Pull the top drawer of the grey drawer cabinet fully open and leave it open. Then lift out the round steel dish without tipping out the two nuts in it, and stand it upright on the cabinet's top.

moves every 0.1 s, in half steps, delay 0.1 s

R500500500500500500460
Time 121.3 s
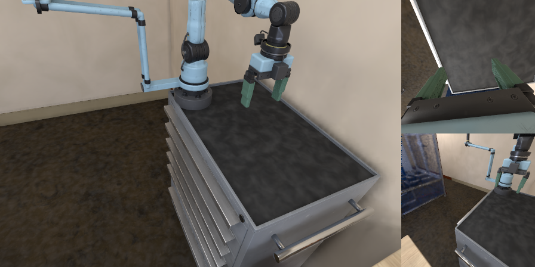C540 R548585388500600500592500540094

R499506493505502496460
R500516482511506491460
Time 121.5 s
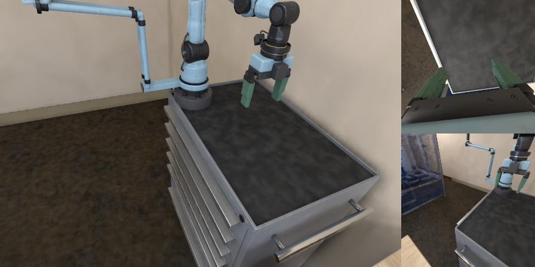C540 R548586387501600501592499540094

R498526464517510485500
R497532454521514479462
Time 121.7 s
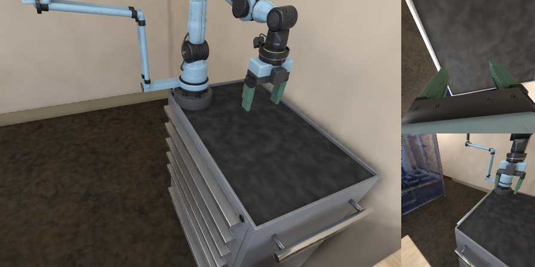C540 R548588384506600507593492536070

R492536448523516475500
R486538445522514473500
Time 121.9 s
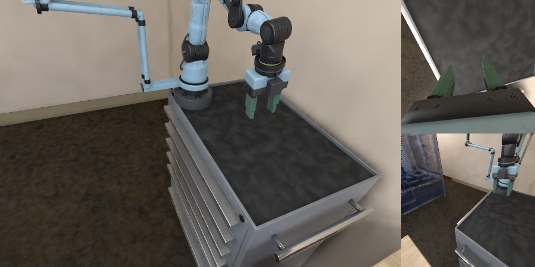C540 R547592378516598515593480530047

R481538442517512471500
R475538442516514470500
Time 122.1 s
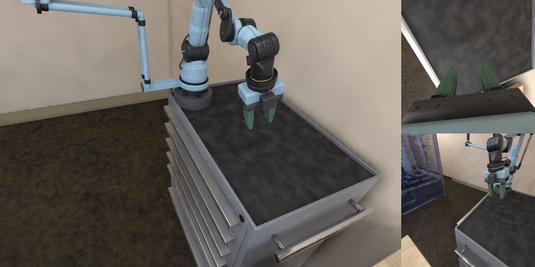C540 R545596372527594520592469524047

R470540441513514467500
R465540443511514467500
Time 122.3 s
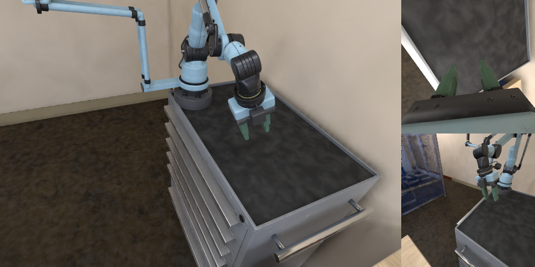C540 R542601366539589524588457517047

R458540446508512466500
R452542449505512466500
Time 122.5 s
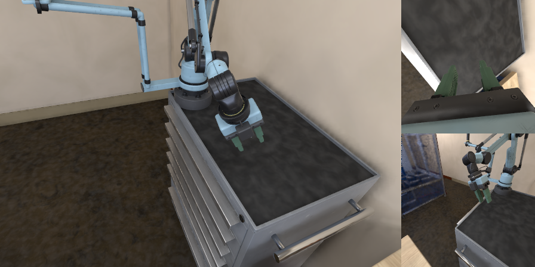C540 R538605360551582524583445511047

R448544453502512466500
R442544458499512466500
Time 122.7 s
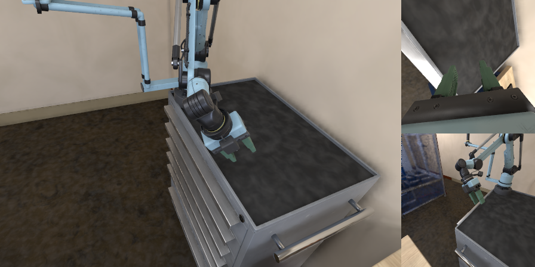C540 R532609355562575523576435507047

R436546463495512464500
R434548470492512464500
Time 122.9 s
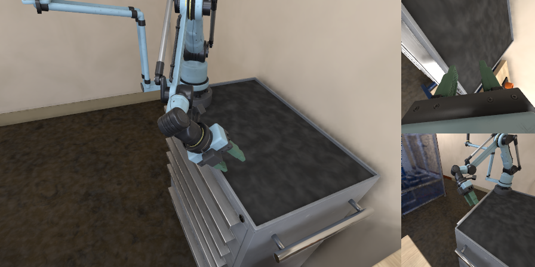C540 R526614351572567519567426505047

R432552480491512465500
R431554489489512467500
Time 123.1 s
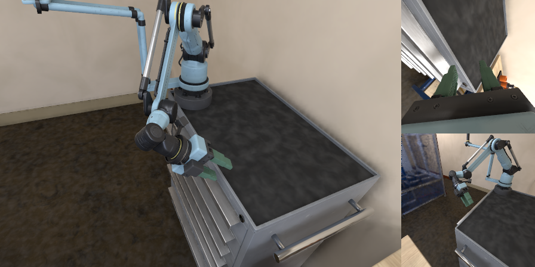C540 R519619349581557514557418505047

R434558497486512469500
R437562507485514471500
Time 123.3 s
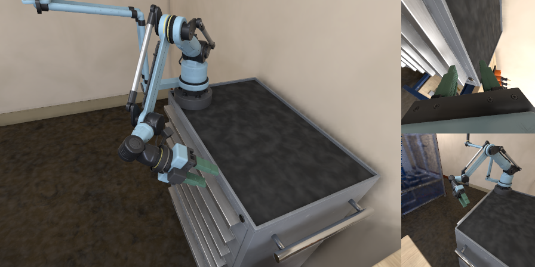C540 R511625349588547507547412507047

R452568518485512474500
R471572528484510476500
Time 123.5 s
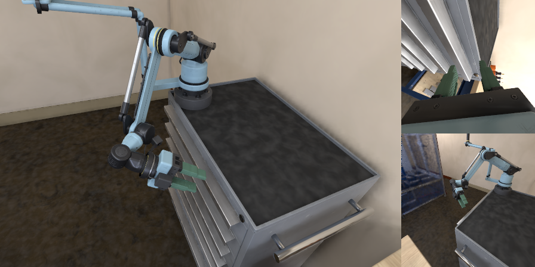C540 R506632350592538500538408510047

R490562528488506484500
R504544520
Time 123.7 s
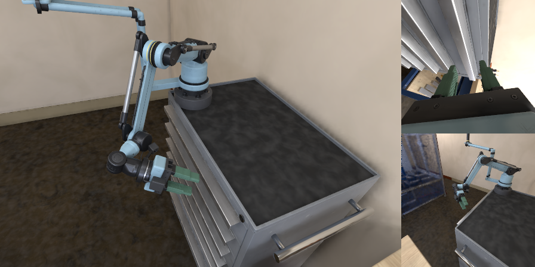C540 R505639353595532496532406513047

R509524511499500498500
R507510505
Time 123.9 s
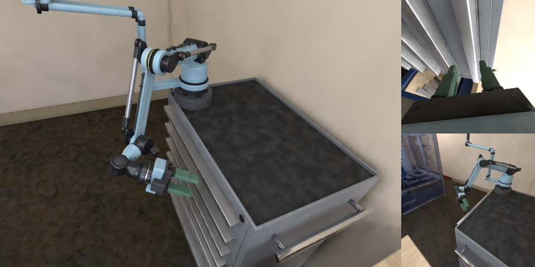C540 R506642355595531496531406514047

hold
R500500500
